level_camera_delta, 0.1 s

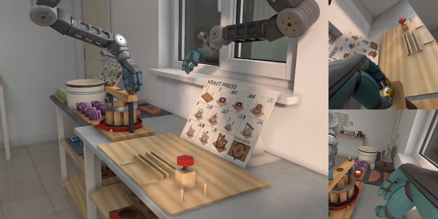R 100 154 1450, -45 89 6, -28 -20 94, 20, tips 15 29 124, 23 64 125, 6 64 126, -10 40 66. L -147 242 1449, 0 100 2, -77 -1 64, 23, tips 16 -27 124, 23 -66 126, 6 -65 126, -10 -40 66. Base. Camera 466, 0 22 97, 100 0 0

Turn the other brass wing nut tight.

R500500500t500500500i500499500m500500500r500500500 L500500499499518500498t498498500i500501500m500500500r500500499 B500500500
